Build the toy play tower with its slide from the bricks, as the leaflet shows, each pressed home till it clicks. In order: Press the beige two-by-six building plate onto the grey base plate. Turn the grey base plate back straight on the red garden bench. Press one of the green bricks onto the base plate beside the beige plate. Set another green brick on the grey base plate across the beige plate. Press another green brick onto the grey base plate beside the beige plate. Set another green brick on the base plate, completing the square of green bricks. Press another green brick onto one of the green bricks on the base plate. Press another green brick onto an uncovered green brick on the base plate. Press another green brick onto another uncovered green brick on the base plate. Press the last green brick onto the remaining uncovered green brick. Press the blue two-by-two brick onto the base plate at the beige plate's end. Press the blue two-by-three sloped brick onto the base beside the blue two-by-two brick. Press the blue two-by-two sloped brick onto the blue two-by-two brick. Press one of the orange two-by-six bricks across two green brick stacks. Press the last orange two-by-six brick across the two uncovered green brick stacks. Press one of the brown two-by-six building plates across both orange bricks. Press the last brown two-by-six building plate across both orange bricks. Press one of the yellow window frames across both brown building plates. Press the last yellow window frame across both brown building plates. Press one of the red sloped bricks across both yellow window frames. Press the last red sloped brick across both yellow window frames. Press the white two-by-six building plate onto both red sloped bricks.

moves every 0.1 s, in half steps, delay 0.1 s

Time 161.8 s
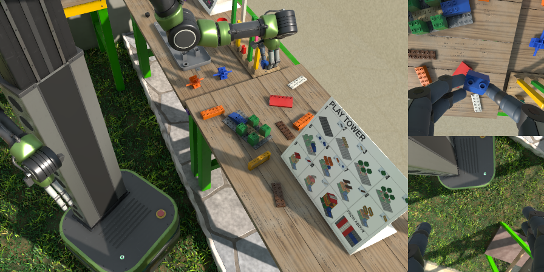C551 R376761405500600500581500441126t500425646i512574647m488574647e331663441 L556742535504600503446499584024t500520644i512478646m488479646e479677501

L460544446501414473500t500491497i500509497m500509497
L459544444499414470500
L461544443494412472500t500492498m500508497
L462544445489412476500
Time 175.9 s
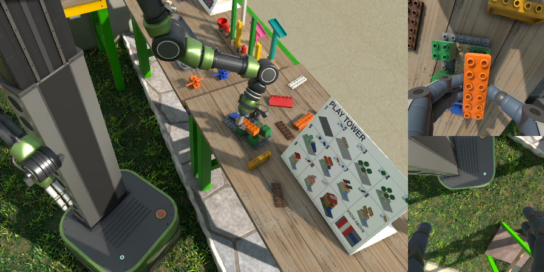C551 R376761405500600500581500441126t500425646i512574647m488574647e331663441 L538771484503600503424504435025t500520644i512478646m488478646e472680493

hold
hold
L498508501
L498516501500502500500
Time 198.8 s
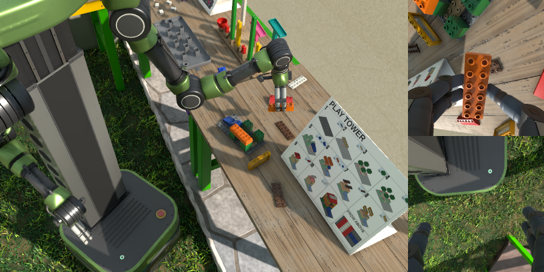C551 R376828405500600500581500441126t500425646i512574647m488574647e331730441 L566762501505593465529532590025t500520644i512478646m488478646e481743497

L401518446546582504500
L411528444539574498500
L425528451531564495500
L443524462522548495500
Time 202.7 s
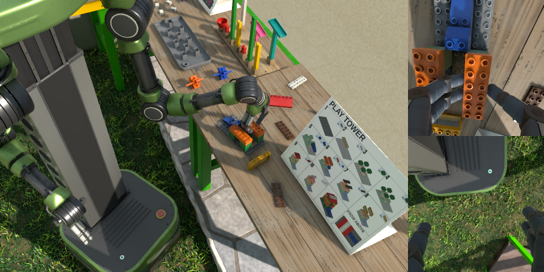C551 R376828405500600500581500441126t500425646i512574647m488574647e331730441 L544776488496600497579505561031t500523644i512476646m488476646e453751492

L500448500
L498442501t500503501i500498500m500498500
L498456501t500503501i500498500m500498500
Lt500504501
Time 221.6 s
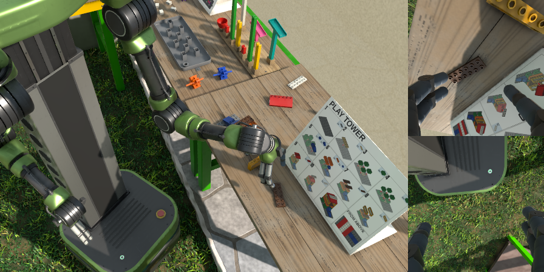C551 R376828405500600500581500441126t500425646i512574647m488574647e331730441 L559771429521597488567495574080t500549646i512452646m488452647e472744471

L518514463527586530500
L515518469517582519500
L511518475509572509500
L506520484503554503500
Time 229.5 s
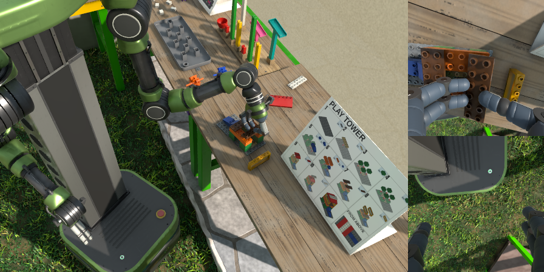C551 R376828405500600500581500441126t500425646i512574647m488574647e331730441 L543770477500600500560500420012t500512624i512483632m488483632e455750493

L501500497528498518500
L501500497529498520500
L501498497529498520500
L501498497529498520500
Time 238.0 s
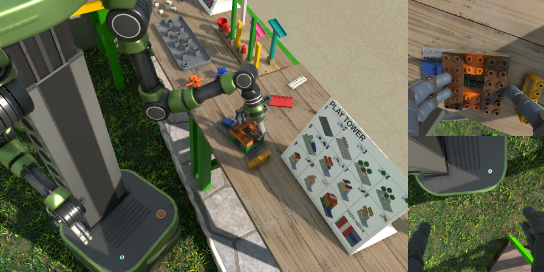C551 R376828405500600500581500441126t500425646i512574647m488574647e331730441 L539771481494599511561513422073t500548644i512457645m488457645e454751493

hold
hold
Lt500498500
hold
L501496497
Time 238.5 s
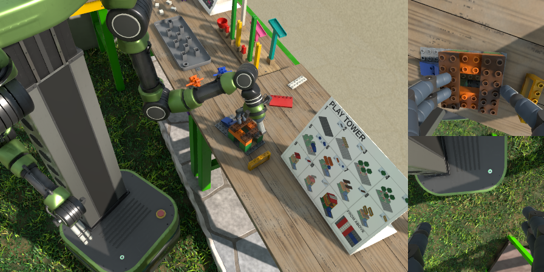C551 R376828405500600500581500441126t500425646i512574647m488574647e331730441 L539771481494599511561513422068t500542644i512457645m488457645e454751493

L503490497499500498500
L501478497494500496500t500501500
L500466500486500493500
L498460501483500492500t500502500
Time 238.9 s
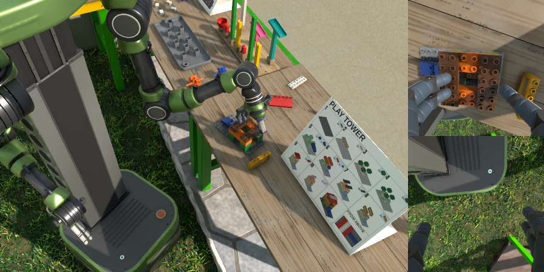C551 R376828405500600500581500441126t500425646i512574647m488574647e331730441 L540767480496600508561508422068t500542644i512457645m488457645e455750493

L497460503483500492500
L498472501489500494500
hold
hold
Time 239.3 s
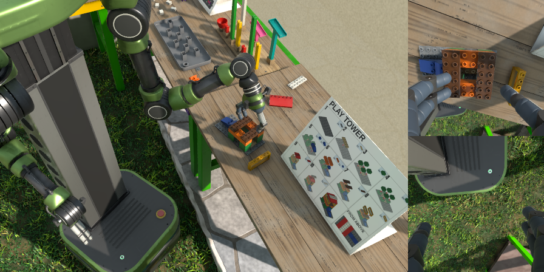C551 R376828405500600500581500441126t500425646i512574647m488574647e331730441 L540762481500600500562500421069t500544644i512457645m488457645e455750493

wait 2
Lt500505502i500495502m500495502
Lt500515503i500486503m500486503
Lt500521503i500478502m500476502
Lt500524500i500479500m500476500
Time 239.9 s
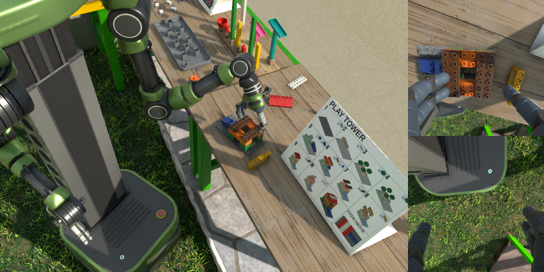C551 R376828405500600500581500441126t500425646i512574647m488574647e331730441 L540762480500600500562500421089t500553646i512448648m488448647e455750493

Lt500515499i500484499m500485499
Lt500510499i500490499m500491499
hold
hold
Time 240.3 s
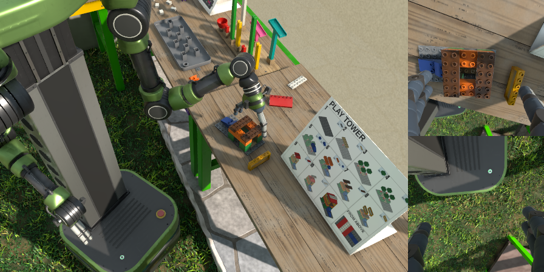C551 R376828405500600500581500441126t500425646i512574647m488574647e331730441 L540762480500600500562500421126t500574646i512427647m488427647e455750493

L505500478t500496500i500504500m500504500
L514502454500502500500t500488500i500512500m500512500
L524506423500504500500
L530508407500504500500t500490499i500510499m500510499
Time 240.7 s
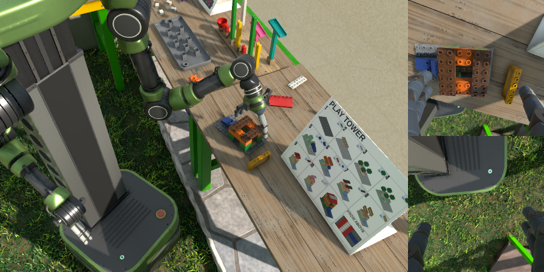C551 R376828405500600500581500441126t500425646i512574647m488574647e331730441 L541762475500600500561500421116t500567646i512435647m488434647e457750492

L532510402500504500500t500490499i500510499m500510499
L529512408499504498500t500489500i500511500m500511500
L520518432499504498500t500489500i500512500m500512500
L512522457t500497500i500503500m500503500
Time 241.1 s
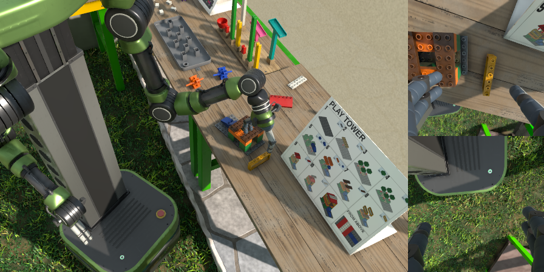C551 R376828405500600500581500441126t500425646i512574647m488574647e331730441 L547765458500600500559500419090t500554646i512447647m488447647e462749489

L506518480t500487500i500510500m500511500
Lt500496500i500504500m500505500
Lt500499500i500501500m500501500
Lt500501500i500499500m500499500
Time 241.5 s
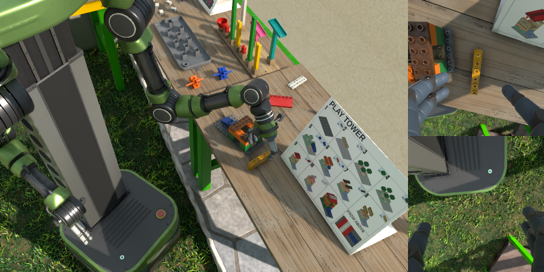C551 R376828405500600500581500441126t500425646i512574647m488574647e331730441 L548768454500600500558500419074t500546646i512455647m488455647e462749488

Li500500499m500499500
L498504501t500496500i500504500m500504500
L498528501t500489500i500512500m500512500
L498554501500502500500t500489500i500513501m500512500
L498566501t500489500i500512500m500512500
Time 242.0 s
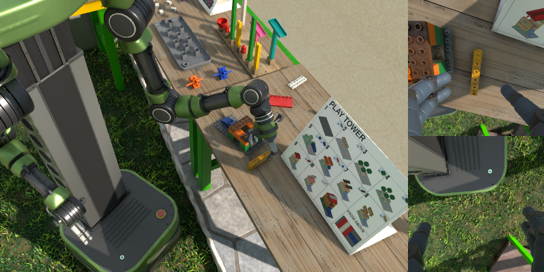C551 R376828405500600500581500441126t500425646i512574647m488574647e331730441 L548770454500600500558500419063t500540646i512461647m488461647e461749489

L498560501t500488500i500512500m500512500
L500540500t500487500i500512500m500512500
L500524500t500487500i500512500m500512500
Lt500487500i500513500m500512500
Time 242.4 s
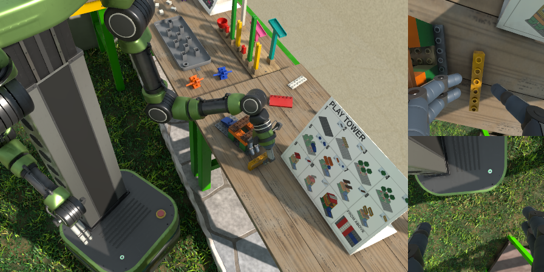C551 R376828405500600500581500441126t500425646i512574647m488574647e331730441 L548780454500600500558500418034t500526646i512475647m488475647e458750489

Lt500494500i500508500
Lt500491497i500507498m500507498
Lt500496500i500504500m500503500
Lt500494498i500505499m500504499
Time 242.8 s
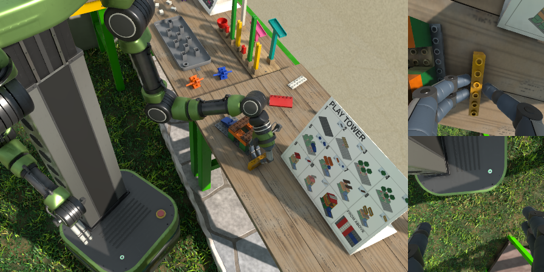C551 R376828405500600500581500441126t500425646i512574647m488574647e331730441 L548781455500600500558500418013t500515645i512485646m488485646e458750489

Lt500486494i500512496m500511496
Lt500477488i500519491m500519492
Lt500481490i500517492m500516493
Lt500482492
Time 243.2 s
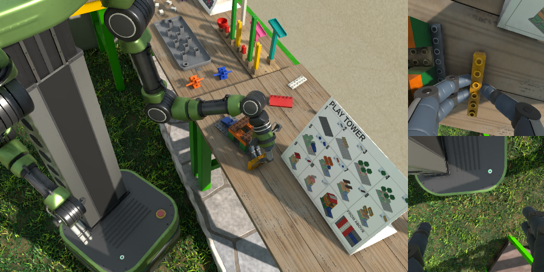C551 R376828405500600500581500441126t500425646i512574647m488574647e331730441 L548781455500600500558500418010t500513644i512486646m488486646e458750489

Lt500483492i500516493
hold
L498498501
L498494501
L498488501
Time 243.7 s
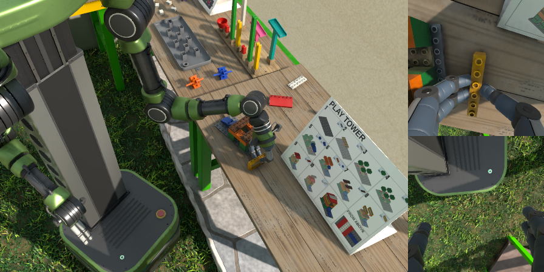C551 R376828405500600500581500441126t500425646i512574647m488574647e331730441 L548781455500600500558500418010t500513644i512486646m488486646e458750489

L498478501
L500468500
L498454501
L498440501499500498500
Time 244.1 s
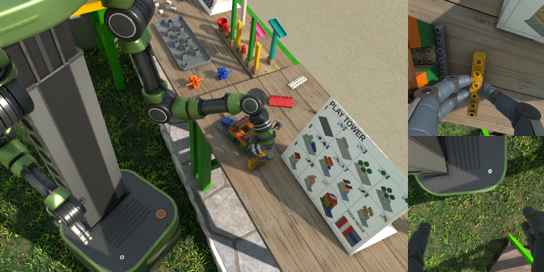C551 R376828405500600500581500441126t500425646i512574647m488574647e331730441 L548777455500600500558500418010t500513644i512486646m488486646e459750489

L498422501494502487500
L496414502490508474500
L493426503489528457500
L489446505492548444500
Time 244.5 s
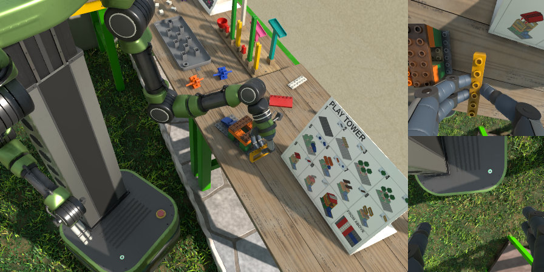C551 R376828405500600500581500441126t500425646i512574647m488574647e331730441 L548763455511599496554491417010t500513644i512486646m488486646e457750490

L488466508499564439500
L488476508508572439500
L489482509517574440500
L489486509523572439500
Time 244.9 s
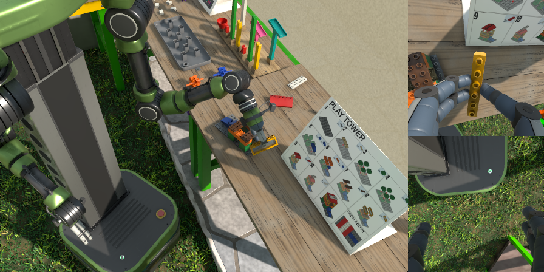C551 R376828405500600500581500441126t500425646i512574647m488574647e331730441 L547757456543589485511478403010t500513644i512486646m488486646e445751493

L488490512530570440500
L485494516537568441500
L483498516545566444500
L481500517551562448500
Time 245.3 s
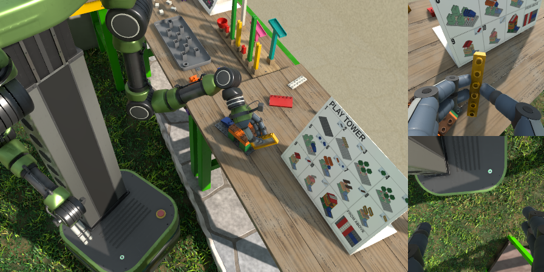C551 R376828405500600500581500441126t500425646i512574647m488574647e331730441 L545755458565572477464502407010t500513644i512486646m488486646e437751494

L483500516558560454500
L484500518562560459500
L484500518569558462500
L482500519570556466500t500484493i500517492m500516493
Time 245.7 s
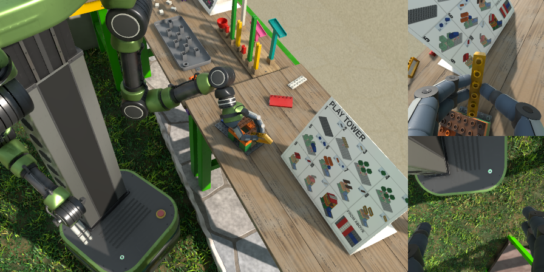C551 R376828405500600500581500441126t500425646i512574647m488574647e331730441 L542755461575560473440546435010t500513644i512486646m488486646e434751494

L484500518574556469500
L484500518575554473500
L483500516577554476500
L481498517577554476500
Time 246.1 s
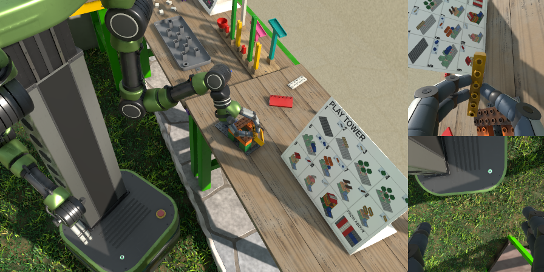C551 R376828405500600500581500441126t500425646i512574647m488574647e331730441 L540755464578557473437575479010t500513644i512487646m488486646e433751495

L482498519578554478500
L482500519578554478500
L484498518578554478500
L484498518577554481500
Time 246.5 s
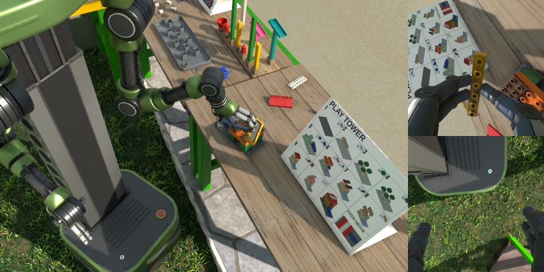C551 R376828405500600500581500441126t500425646i512574647m488574647e331730441 L536755468577558474456578544010t500513644i512487646m488486646e429750498

L484500518577554485500
L484500518575556492500
L488498517573556511500
L491496515568556529500
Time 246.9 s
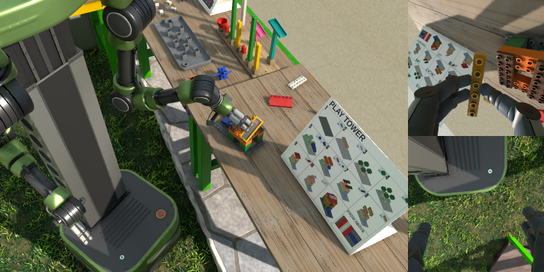C551 R376828405500600500581500441126t500425646i512574647m488574647e331730441 L533755471573564476485549586010t500513644i512487646m488486646e426749501

L493496514563556542500
L493498514559560548500
L493500514551566549500
L493500514545570550500
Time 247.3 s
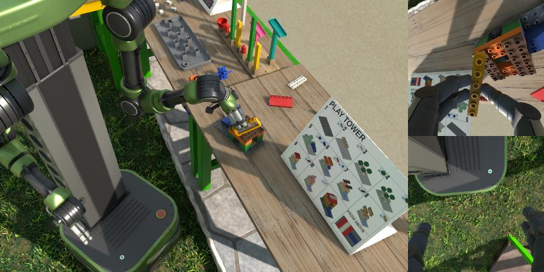C551 R376828405500600500581500441126t500425646i512574647m488574647e331730441 L532755474547587484513512599010t500513644i512487646m488486646e439751495

L492506512536574550500
L495512509530576548500
L497514508521570541500
L498514505513562534500
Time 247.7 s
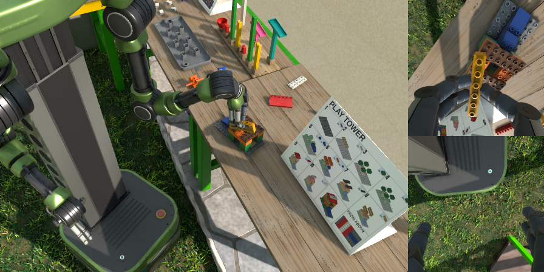C551 R376828405500600500581500441126t500425646i512574647m488574647e331730441 L530757476512599491554501584010t500513644i512487646m488486646e449751491

L500514504506548524500
L501512502503536516500
L500508500501520508500
hold
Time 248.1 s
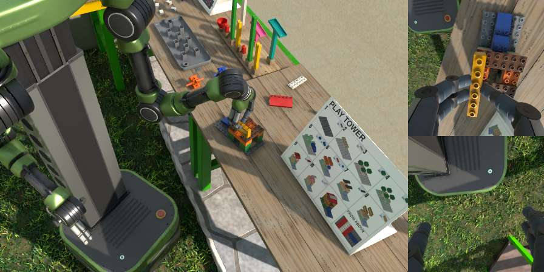C551 R376828405500600500581500441126t500425646i512574647m488574647e331730441 L530759477495600494575507565010t500513644i512487646m488486646e452751490

hold
hold
L498508501502496499500
L498514501504494498500
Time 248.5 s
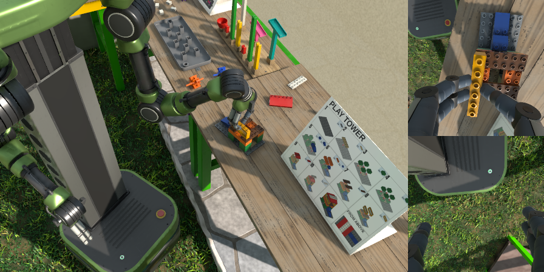C551 R376828405500600500581500441126t500425646i512574647m488574647e331730441 L530760477495600495576507564010t500513644i512487646m488486646e451751491

L497516499504494498500
L499514498
L500510500500498500500
L500508500
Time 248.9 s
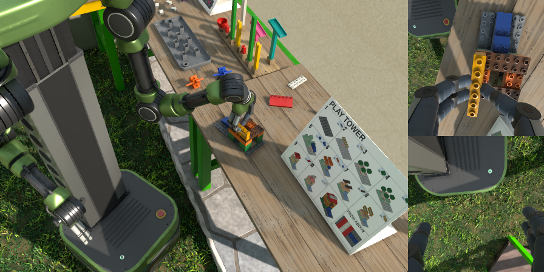C551 R376828405500600500581500441126t500425646i512574647m488574647e331730441 L530763477495600496575506566010t500513644i512487646m488486646e450751491

L498506501
L498506501
L498512501
L498518501
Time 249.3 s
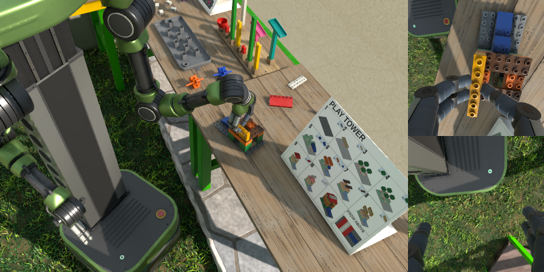C551 R376828405500600500581500441126t500425646i512574647m488574647e331730441 L530763477495600496574506567010t500513644i512487646m488486646e449751491

L498522501
L498524501t500482492i500518492m500517493
L498522501
L498518501t500480491i500518492m500517493
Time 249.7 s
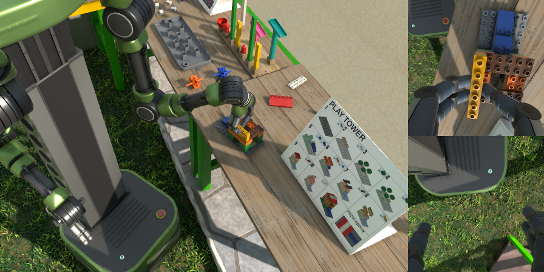C551 R376828405500600500581500441126t500425646i512574647m488574647e331730441 L529766477495600496574506567000t500509643i512492644m488491644e448751492

L502498499t500485493
L500482500t500490496i500510496m500509497
L500482500t500493498i500508498m500507498
Lt500495499i500506498m500505499
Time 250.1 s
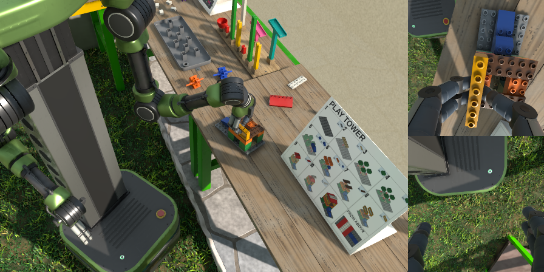C551 R376828405500600500581500441126t500425646i512574647m488574647e331730441 L529766477495600496574506567000t500508643i512494644m488493644e448751491

Lt500497499i500504498m500503499
Lt500499500i500501499m500501500
Lt500501500i500499500m500499500
Li500498500m500498500
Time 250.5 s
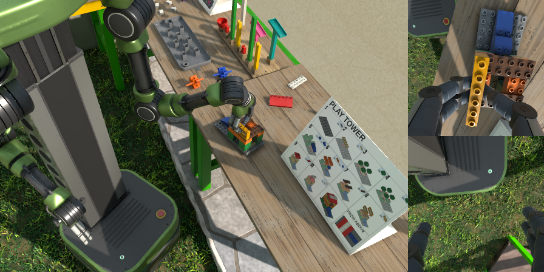C551 R376828405500600500581500441126t500425646i512574647m488574647e331730441 L530765477495600496574506567001t500510644i512493644m488492645e448751491

Li500499501m500499500
Lt500499500i500499501
hold
Lm500501500
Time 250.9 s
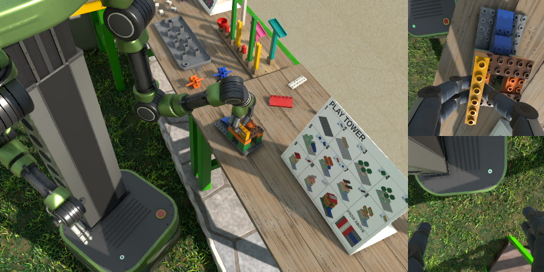C551 R376828405500600500581500441126t500425646i512574647m488574647e331730441 L530765477495600496574506567003t500511645i512491645m488490645e448751491

L500498500502500499500
L501500502503500497500t500500501i500499500m500500501
L501504502504500494500i500499501
L502506504506500493500
L503508503507500490500t500499499
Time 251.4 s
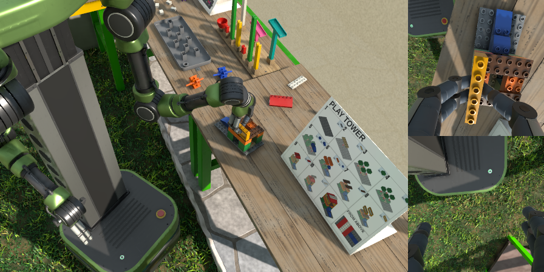C551 R376828405500600500581500441126t500425646i512574647m488574647e331730441 L530766477497600498574503567004t500511646i512490646m488489646e447751492

L503508503507500492500i500501500
L502508504506500493500
L502506504504500494500
L501502502
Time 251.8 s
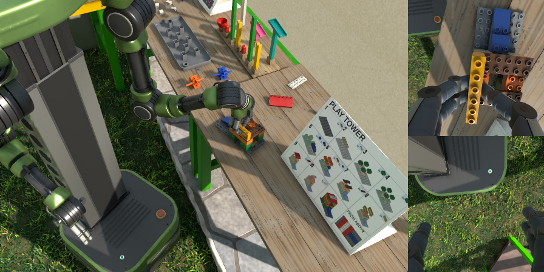C551 R376828405500600500581500441126t500425646i512574647m488574647e331730441 L531767478502600502574497567004t500510645i512490646m488489646e445751493

hold
L500500500t500500501
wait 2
Lt500502500i500499500m500499500
Lt500510500i500489500m500491500
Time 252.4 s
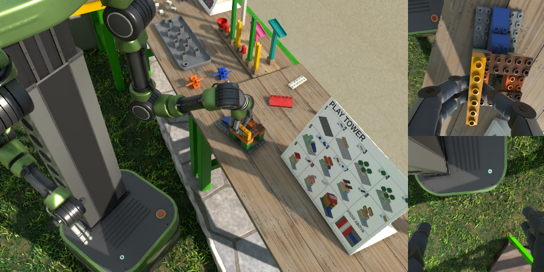C551 R376828405500600500581500441126t500425646i512574647m488574647e331730441 L531767478503600502574496567004t500510646i512490646m488489646e444751493

Lt500518500i500480500m500483500
Lt500517500m500483500
Li500489500
Li500496500
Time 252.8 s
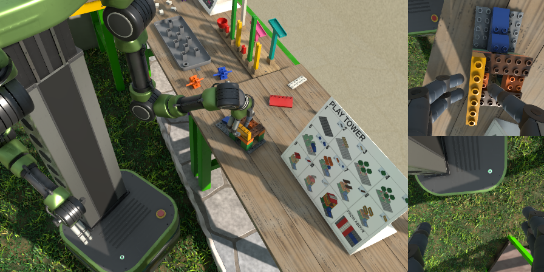C551 R376828405500600500581500441126t500425646i512574647m488574647e331730441 L531767478503600502574496567039t500528646i512472646m488473646e444751493

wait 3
L500498500
L500494500
L500480500499500503500
L498462501497500503500
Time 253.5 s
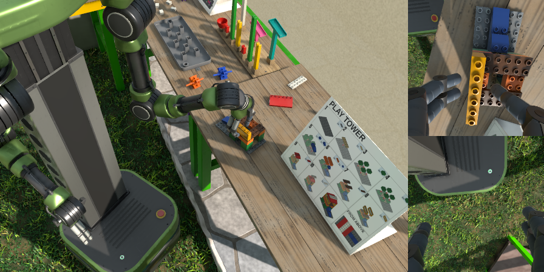C551 R376828405500600500581500441126t500425646i512574647m488574647e331730441 L531767478503600502574496567042t500530646i512471647m488471646e445751492

L500446500495500504500
L500440500
L500450500497500503500
L498472501
